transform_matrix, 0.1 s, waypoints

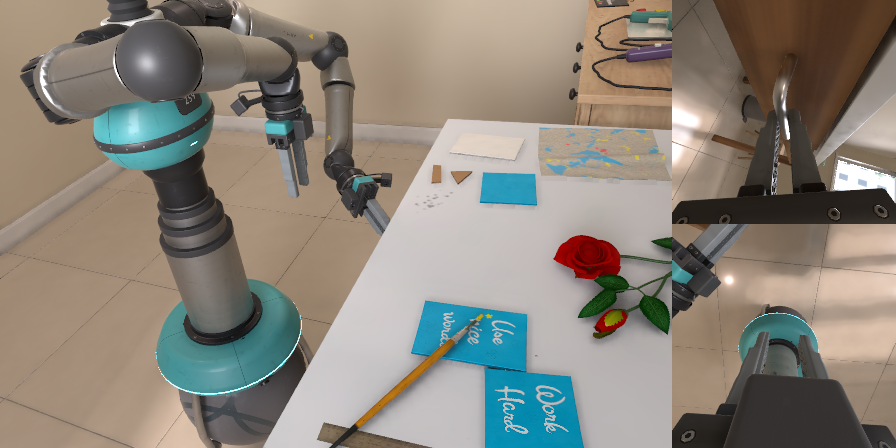R 282 -5 185, 0 1 -100, 0 -100 -1, 32. L 424 69 44, 72 -64 -27, 36 0 93, 10. Camera 714 -717 642, -38 74 -55, 92 39 -12
right matrix: 1.000 -0.001 -0.002 0.282 -0.001 -1.000 0.011 -0.005 -0.002 -0.011 -1.000 0.185; gripper: 0.032
left matrix: 0.601 0.356 0.716 0.424 0.766 0.001 -0.643 0.069 -0.229 0.935 -0.272 0.044; gripper: 0.010

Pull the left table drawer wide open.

right matrix: 1.000 -0.001 0.000 0.282 -0.001 -1.000 0.000 -0.006 0.000 0.000 -1.000 0.186
left matrix: 0.601 0.362 0.713 0.377 0.766 -0.005 -0.643 0.068 -0.229 0.932 -0.280 0.046; gripper: 0.000
